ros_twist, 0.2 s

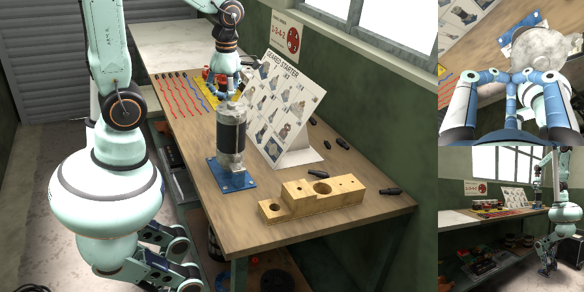R 265 11 1025, 0 0 -100, -89 -46 0, 4, tips 0 -10 133, 9 5 132, -8 6 132. Base. Camera -69 -933 1509, 26 79 -55, 95 -31 0

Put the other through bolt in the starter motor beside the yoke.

twist: {linear: {x: 0.002, y: 0.004, z: 0.010}, angular: {x: 0.00, y: 0.00, z: -0.19}}
gripper: {position: 0.000}
thumb: {thumb_x: 0.000, thumb_y: -0.070, thumb_z: 0.055}
index: {index_x: 0.085, index_y: 0.055, index_z: 0.075}
middle: {middle_x: -0.085, middle_y: 0.055, middle_z: 0.080}
cmd_vel: {linear: {x: 0.000, y: 0.000}, angular: {z: 0.00}}
